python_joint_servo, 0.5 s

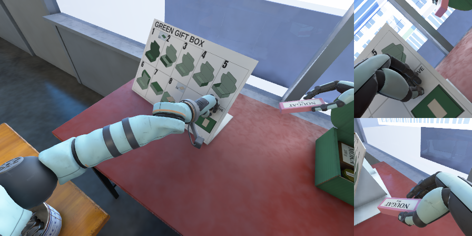R joints -28 65 66 109 132 -80 54, 370 -507 1006, 28 66 -70, 92 -40 -2, 26, tips 12 17 104, 18 56 105, 3 56 105. L joints 83 7 -62 84 38 -41 49, 489 -283 908, 24 -52 -82, -35 74 -58, 4, tips 13 -31 105, 18 -48 105, 3 -48 105. Torso joints 157. Base. Head -20 35. Camera 200 -33 1267, 61 -28 -74, -33 -94 8
right.servo_j([-0.495, 1.136, 1.151, 1.908, 2.296, -1.391, 0.946])
right.gripper.move(0.026)
right.move_thumb(0.012, 0.017, 0.104)
right.move_index(0.018, 0.056, 0.105)
right.move_middle(0.003, 0.056, 0.105)
left.servo_j([1.442, 0.127, -1.076, 1.459, 0.663, -0.709, 0.855])
left.gripper.move(0.004)
left.move_thumb(0.013, -0.031, 0.105)
left.move_index(0.018, -0.048, 0.105)
left.move_middle(0.003, -0.048, 0.105)
torso.move(0.157)
base.move(0.000, 0.000, 0.000)
head.move(-0.348, 0.611)

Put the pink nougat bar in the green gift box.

right.servo_j([-0.495, 1.135, 1.151, 1.908, 2.297, -1.391, 0.946])
right.gripper.move(0.011)
right.move_thumb(0.012, 0.024, 0.103)
right.move_index(0.017, 0.052, 0.104)
right.move_middle(0.003, 0.054, 0.105)
left.servo_j([1.470, 0.056, -1.069, 1.359, 0.646, -0.692, 0.850])
left.move_index(0.017, -0.049, 0.106)
left.move_middle(0.003, -0.048, 0.104)
base.move(0.000, 0.000, 0.001)
